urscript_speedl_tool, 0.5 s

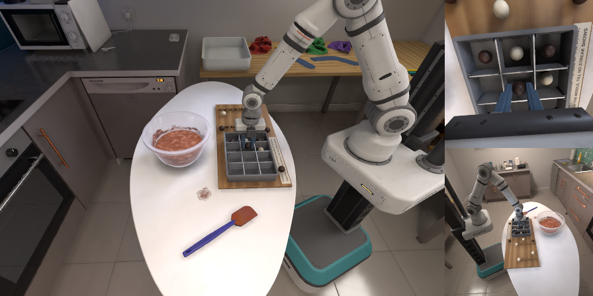R 109 624 679, 1 100 0, 100 -1 4, 25. Base. Camera 688, 0 69 73, 100 -1 0

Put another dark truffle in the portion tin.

speedl(in_tool([0.000, 0.000, 0.042, 0.00, 0.00, 0.00]), a=5)
rq_move(182)
set_base([0.000, 0.000, 0.000])
